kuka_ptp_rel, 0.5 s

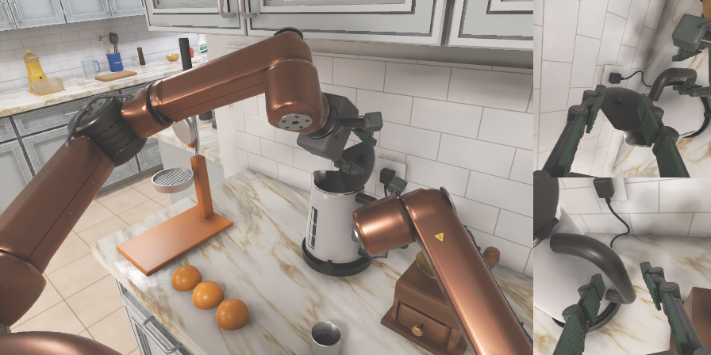R joints 70 24 -34 84 -145 72 28, 767 75 1052, 73 34 -59, 42 -91 0, 55. L joints 104 56 -63 91 -117 83 -32, 733 115 1238, 79 4 -61, -62 2 -79, 50. Torso joints 362. Camera 138 -228 1545, 62 64 -46, 69 -72 -7

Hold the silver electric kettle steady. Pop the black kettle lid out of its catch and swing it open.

R: PTP_REL {A1 -0.45, A2 3.45, A3 2.71, A4 10.44, A5 2.01, A6 8.22, A7 2.82}
L: PTP_REL {A1 2.67, A2 1.71, A3 1.62, A4 5.42, A5 2.72, A6 4.89, A7 3.09}
